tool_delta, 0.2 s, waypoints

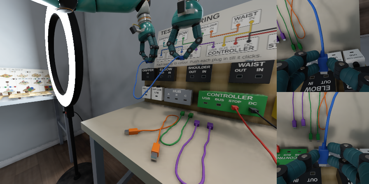R 157 -80 349, 1 99 14, -84 -7 55, 10, tips 0 -13 144, 12 15 146, -12 13 146. L 50 -86 456, 14 99 1, -58 7 81, 10, tips 0 14 145, 12 -14 146, -12 -12 146. Base. Head 23 9. Camera 172, 0 16 99, 100 0 0

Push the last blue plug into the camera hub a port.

R498502502501500501490t500517492i500485494m500486494 L499503502500500500490t500481491i500516493m500514494 B529508532 E500500
